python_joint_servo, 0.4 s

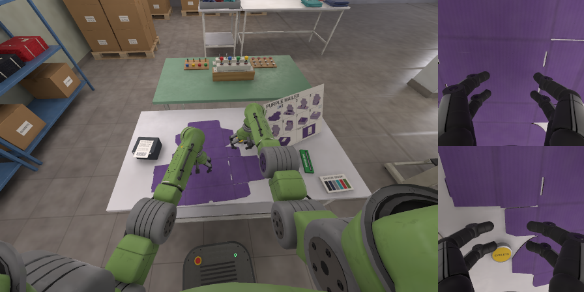R joints 4 28 46 9 41 -102 -64, 631 -196 47, 0 17 -99, 0 99 17, 50, tips 18 -34 134, 18 32 131, -18 32 130, -18 -32 131. L joints -20 -8 78 22 36 -111 -34, 509 43 56, 1 0 -100, -1 100 0, 75, tips 18 46 147, 18 -45 147, -18 -45 147, -18 45 147. Torso joints 718. Base. Head -7 53. Camera 107 -10 776, 59 -7 -80, -12 -99 0
right.servo_j([0.074, 0.486, 0.811, 0.164, 0.723, -1.775, -1.117])
right.gripper.move(0.050)
right.move_thumb(0.018, -0.034, 0.134)
right.move_index(0.018, 0.032, 0.131)
right.move_middle(-0.018, 0.032, 0.130)
right.move_ring(-0.018, -0.032, 0.131)
left.servo_j([-0.347, -0.144, 1.368, 0.378, 0.631, -1.946, -0.585])
left.gripper.move(0.075)
left.move_thumb(0.018, 0.046, 0.147)
left.move_index(0.018, -0.045, 0.147)
left.move_middle(-0.018, -0.045, 0.147)
left.move_ring(-0.018, 0.045, 0.147)
torso.move(0.718)
base.move(0.000, 0.000, 0.000)
head.move(-0.123, 0.926)

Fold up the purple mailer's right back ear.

right.servo_j([0.065, 0.497, 0.769, 0.172, 0.707, -1.740, -1.126])
right.gripper.move(0.048)
right.move_thumb(0.018, -0.032, 0.131)
right.move_index(0.018, 0.032, 0.130)
right.move_ring(-0.018, -0.033, 0.131)
left.servo_j([-0.344, -0.137, 1.334, 0.383, 0.615, -1.911, -0.606])
left.gripper.move(0.076)
left.move_index(0.018, -0.046, 0.147)
left.move_middle(-0.018, -0.046, 0.147)
left.move_ring(-0.018, 0.046, 0.147)
